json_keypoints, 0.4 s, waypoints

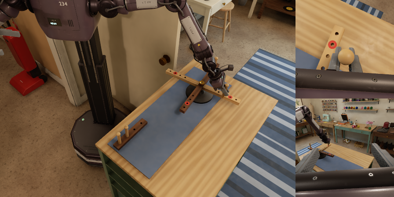R 444 -54 591, -3 100 -7, 100 3 5, 110. L 158 846 150, 12 60 -79, 98 -20 0, 15. Base. Camera 1090 529 1087, -66 -8 -74, -12 99 0
{"right": {"points": [447.8, -173.4, 600.0, 379.2, -56.0, 587.8, 508.9, -51.5, 594.9]}, "left": {"points": [143.8, 774.0, 245.1, 175.2, 842.3, 150.0, 141.1, 849.3, 150.1]}, "base": [0.0, 0.0, 0.000]}

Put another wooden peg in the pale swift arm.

{"right": {"points": [447.7, -173.9, 599.8, 379.1, -56.5, 587.7, 508.8, -52.0, 595.0]}, "left": {"points": [139.7, 782.4, 240.1, 163.7, 852.0, 144.8, 144.1, 856.0, 144.9]}, "base": [-0.1, 0.0, 0.000]}
